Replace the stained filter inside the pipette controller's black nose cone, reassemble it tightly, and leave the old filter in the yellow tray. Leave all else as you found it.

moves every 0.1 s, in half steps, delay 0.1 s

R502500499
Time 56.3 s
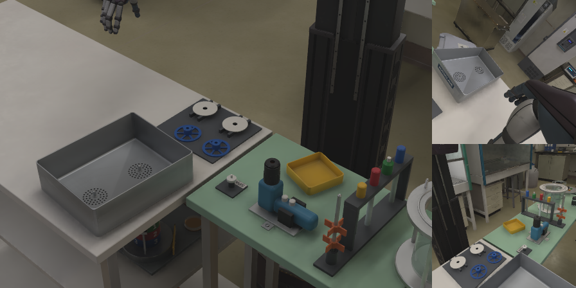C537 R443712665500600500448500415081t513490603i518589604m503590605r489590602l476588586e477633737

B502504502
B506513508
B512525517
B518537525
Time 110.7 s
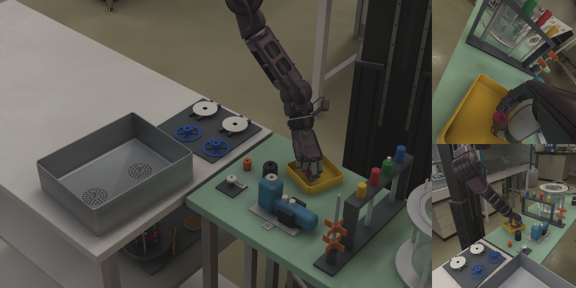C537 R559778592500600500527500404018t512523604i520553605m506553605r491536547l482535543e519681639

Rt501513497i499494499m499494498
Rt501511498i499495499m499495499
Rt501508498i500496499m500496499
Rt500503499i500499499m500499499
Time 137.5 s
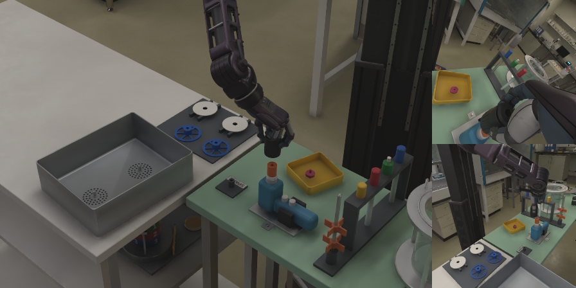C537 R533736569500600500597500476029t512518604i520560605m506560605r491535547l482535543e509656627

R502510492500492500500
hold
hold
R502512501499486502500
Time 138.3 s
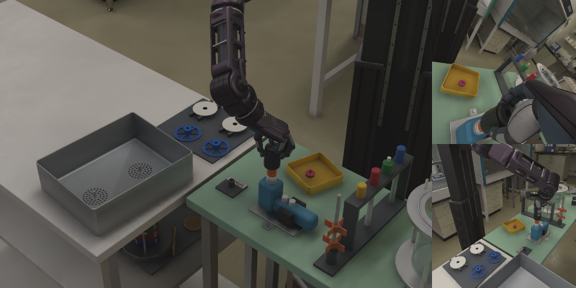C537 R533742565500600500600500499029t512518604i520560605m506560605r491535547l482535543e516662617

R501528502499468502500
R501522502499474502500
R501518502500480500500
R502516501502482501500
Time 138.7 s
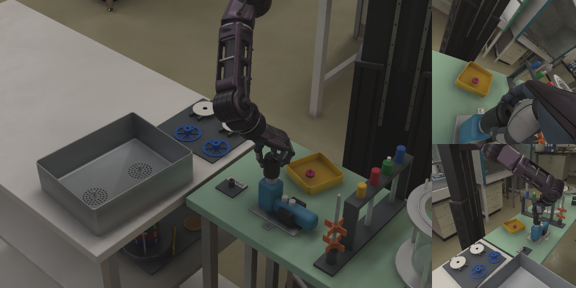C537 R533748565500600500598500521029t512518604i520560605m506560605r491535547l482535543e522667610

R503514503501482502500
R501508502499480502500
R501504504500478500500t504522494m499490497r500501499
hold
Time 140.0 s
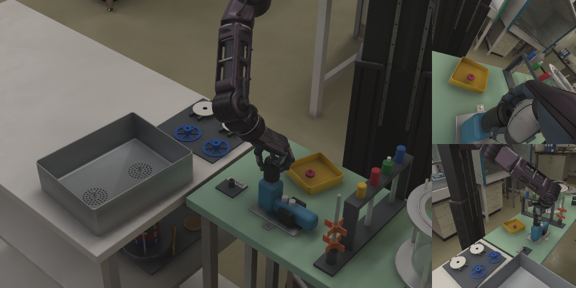C537 R533750565499600500599501486029t511518604i520560605m505560605r491536547l482535543e518666617

R501504502498622499500
R501504502498604499500t504520495i499489498
R501504502499584498500
R502506501501572498500
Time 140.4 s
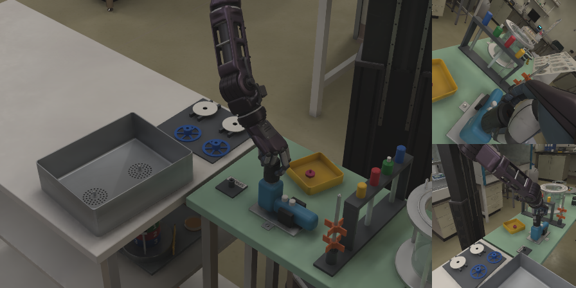C537 R533750566499600500571501429029t510519604i521560605m505560605r491536547l482535543e511662627

R506504500501570498500
R506504500499570498500e510438432
R502504501498570499500t506521495m500491498e516456440
R502504501500574500500e513480464
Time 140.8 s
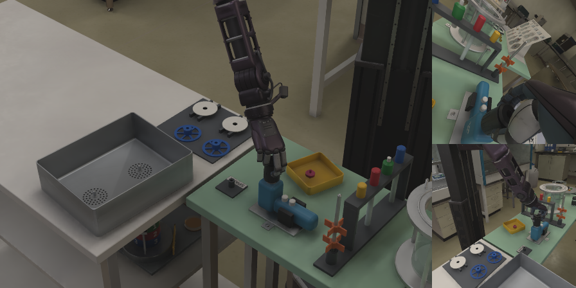C537 R533751565501600499531499405029t509517604i521559605m505559604r491536547l482535543e510652621

R502504501500590500500e508504486
R502504501500608500500e508536502
R501504502502620501500e507558517
R501504502502622501500e516566509
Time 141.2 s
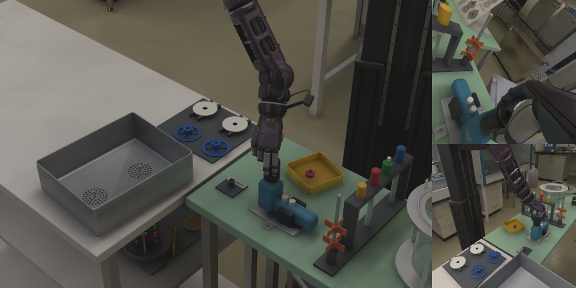C537 R533751565500600499469499405029t511517604i521558605m505558605r491536547l482535543e512651616

R501506502502622501500
R503506503500624500500e544546457
R504506501500626500500e550532444
R504506501500624500500e558506426
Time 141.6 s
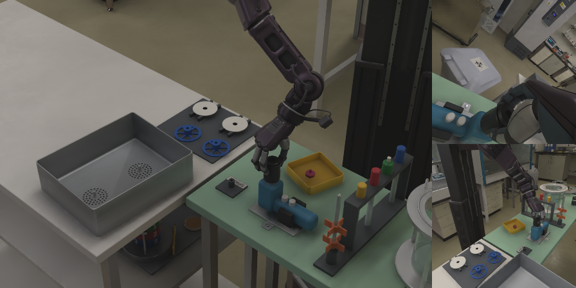C537 R532751566500600500409500459029t512517604i521559605m505558605r491536547l482535543e518662614

R504506501500622500500e563486417
R502504501500622500500e564484421
R502504501500610500500e553490443
R502504501500592500500t504518496i498492498m500494499e541498462
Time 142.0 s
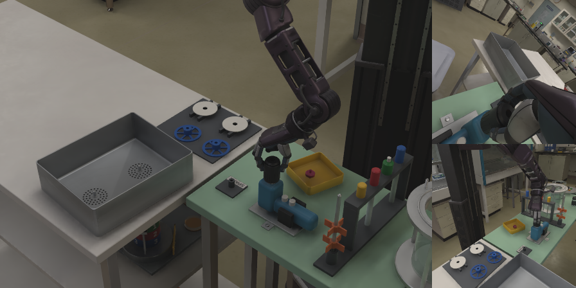C537 R533751566500600500408500538029t512517604i521559605m505559605r491536547l482535543e529661599

R502504501500558500500t502507499i499497499m500498499
Rt500499500i500501500m500501500e514500488
Rt500497500i501503500m500503500
R502504501502498501500t500495500i501504500m500504500e509492490
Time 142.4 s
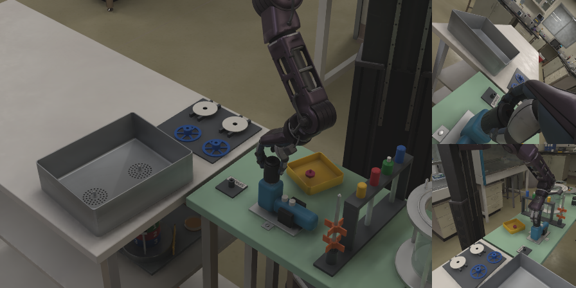C537 R533751566500600500425500566032t511516604i520560605m505560605r491536547l482535543e534660594

R502502501502472501500t501493500i500508500m500508500r500500501l500498502e502486492
R502498501500442500500t501496500i499506500m500506500r500498505l500499504
R503498503500410500500i499503500r500499504
R503498505500392500500r500499506l501500502e463486524
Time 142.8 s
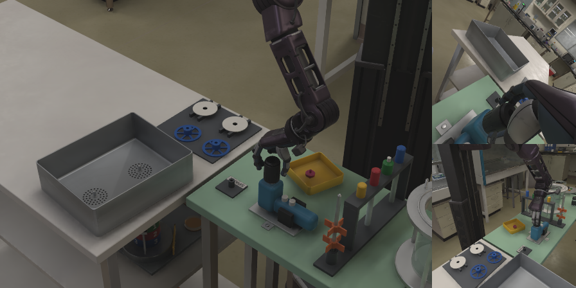C537 R533752565500600500411500545044t512510604i520568605m505567605r491535549l482533545e534658593

R503500503500382500500t501501500r500499504l500500501e444502552
R504500501500380500500r500499504l500500501e431516577
R502498501498380499500r500500502l500500501e428520593
R502498501498382499500r500500501l501500501e431518604
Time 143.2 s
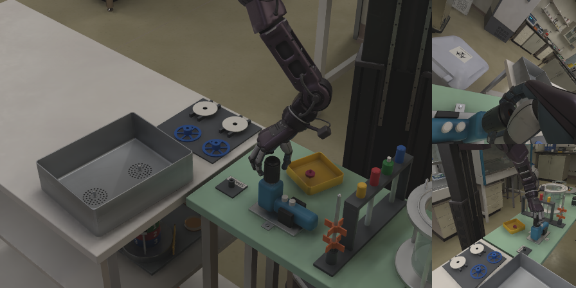C537 R533752566500600501406500466044t513511604i520567605m505568605r491534555l481533547e524657602

R501498502498382499500l501500501e439512605
R500498500498380501500l500500501
R500498500498378501500l500500501e467472548
R500498500498378499500l500500501
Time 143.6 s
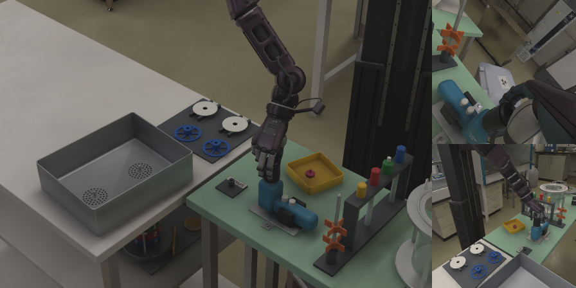C537 R533751565499600500470500404044t513511604i520567605m505568605r491534555l482533548e511657622

R500500500500380500500l500500501
R500500500500380500500
R498498501502380501500
R497498503502380501500
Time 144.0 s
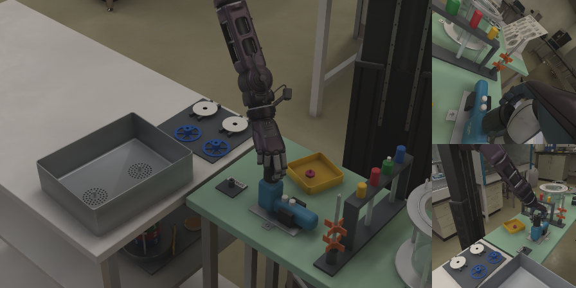C537 R533752565499600499541500409044t513511604i520567605m505568605r491534555l482533549e510654624

R499498502502382501500l501500501
R501500502502380499500
R504500501502380499500
R504498501502382499500t500505500i500495500m501496500
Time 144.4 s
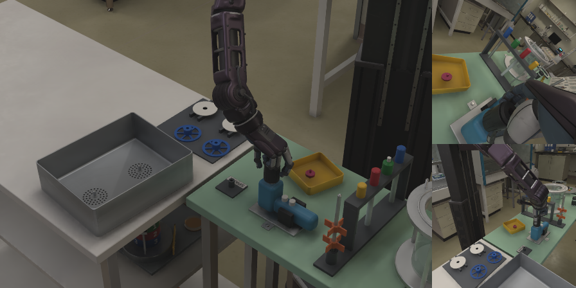C537 R532752566499600500595501469044t513511604i520567605m505568605r491534555l482533550e514659617

R504498499502394501500m501495500l500499500
R504496499502412501500t500505500i500495500
R504496501502446501500t500504500i500495500m500495500
R504498501500476500500t500504500i500495500m500495500
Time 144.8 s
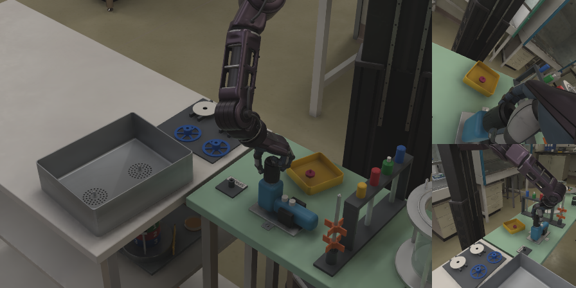C537 R533751565500600500592500538034t513516604i520562605m506563605r491534555l482533550e529666602

Rt500504500i500499500m500495500
R501500502500500500500t500506499i499497499m500498499
Rt501514497i499493498m500495498r500500498l500500498
Rt502521494i499489497m499491496l501500498
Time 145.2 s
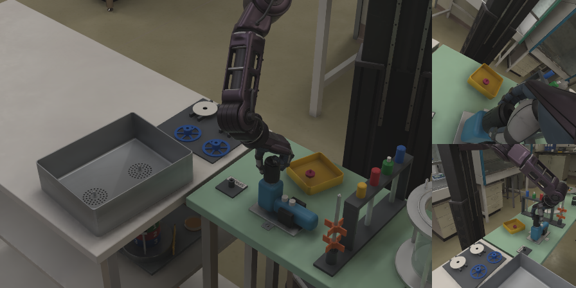C537 R533751566500600500591500540032t513517605i520562605m505562605r491534555l482532550e529666601

R502498501500514500500t501517495i499491498m499492497r500500497
R504498501500544500500t501517495i499490498m500491497l501501498
R504500501499576502500i499489498m500491498r500500498
R502500501500600500500t502518496r500500498l500500498
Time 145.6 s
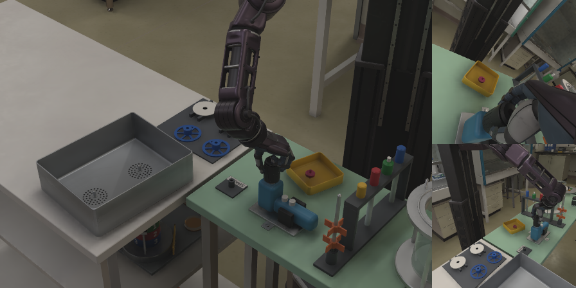C537 R533752566500600500597500522030t512519604i520561605m505561604r492534552l483533547e527665604

R502498501498614499500t502519495m500490498r500500498l500500498
R502498501498620499500t502520494m500490497r500500498
R502498501498622499500r500500498l500500498
R502500501498622499500r500501498l500501498
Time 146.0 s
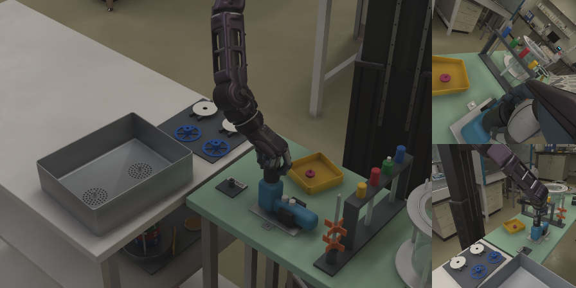C537 R533752566500600500586500448029t512519604i521560605m505561605r492534550l482533545e514660618

R502498499498622499500
R503498497498622499500e494476500
R501498498500620500500e500506506
R500500500501622502500t503521494r500501499l500501499
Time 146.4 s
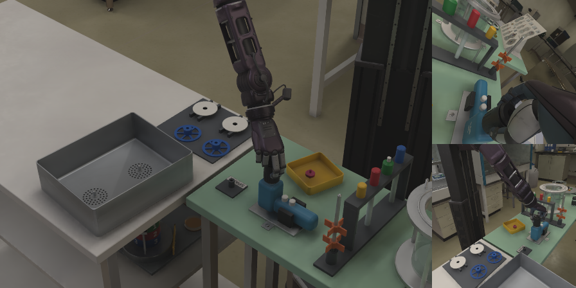C537 R533752565501600499519499402029t512518604i521559605m505560605r492534548l482534543e510654623

R500500500501622502500
R500500500499620502500e523542478
R500500500499620502500
R500500500499620502500e541536448
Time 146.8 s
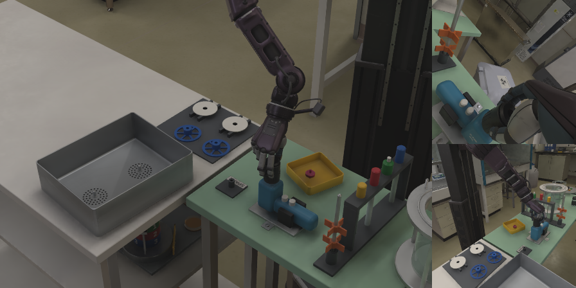C537 R533752566500600500441500420029t513518604i521560605m505560605r492535547l482535543e512661623

R502500501502622501500e549524435
R502500501502620501500e555500416
R502500501502620501500e560476405
R499498502499622502500e563470408
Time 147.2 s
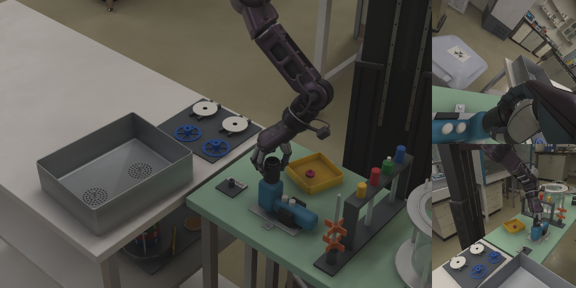C537 R533752566501600500401501489029t513518604i521560605m505560605r492535547l482535543e521666611

R499498502499616502500i497489497r500501499e560480426
R500498500499600502500e548490452
R502498501500572500500t501512498i499494499m500495499e532496470
R501498502500538500500t500501500i501499500m500499500r500499501
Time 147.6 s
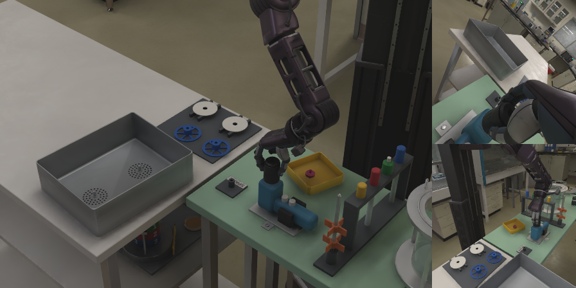C537 R533752566500600500422500563030t513518604i520560605m505560605r492536547l482535542e534661595

Rt501498500i501502500m500502500e507494492
Rt501497500i501504500m500504500
R502500501500484500500t501495500i500508500m500507500r500500502l500500501e502488492
R502500501500456500500t500495500r500500502l500499503
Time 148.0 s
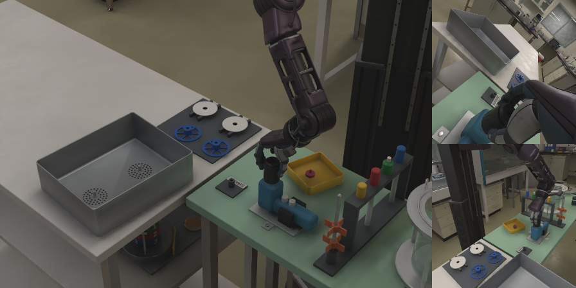C537 R533752566500600500424500565037t513514604i521564605m505564605r492535548l482535543e535660593

R502498501500424500500t500497500i499504500r500499505l500498505
R504498501502400501500t499499500r500499503l500499503e473480515
R503498503502386501500e453492538
R506500502501380498500r500500503l501499503e437508564
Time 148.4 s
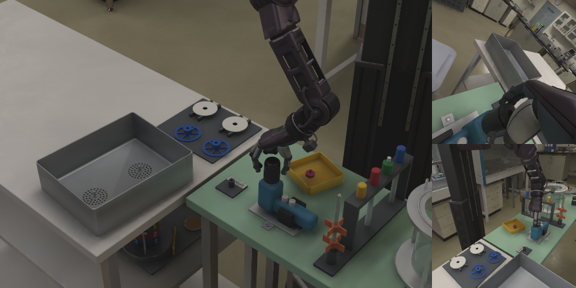C537 R533752566500600500402499518044t513511604i520568605m505567605r492534552l481533547e532657594

R504500501499380498500l501499503e428516585
R504498501498380499500r500500503e428518599
R502498501498380499500e434516607
R500498500498378501500
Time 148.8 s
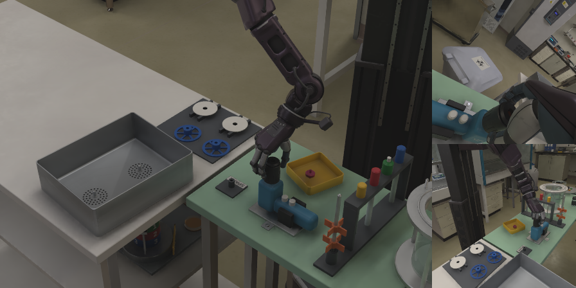C537 R533752566501600501427501432044t513511604i520568605m505567605r492534555l482533550e516659614

R500498500498380501500
R502498501500380500500
R500498500500380500500
R500498500500380500500
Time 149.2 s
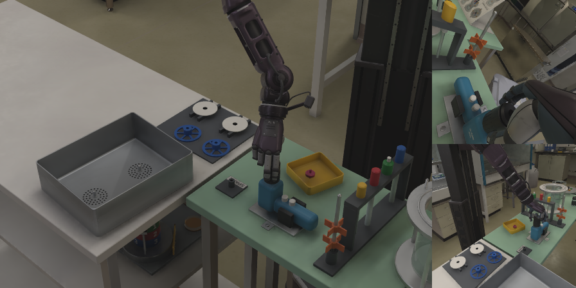C537 R533752565500600500501500400044t513511604i520568605m505567605r492534555l482533550e510655623

R499500502500380500500
R498500501500380500500
R498500501502380501500
R499498502502380499500
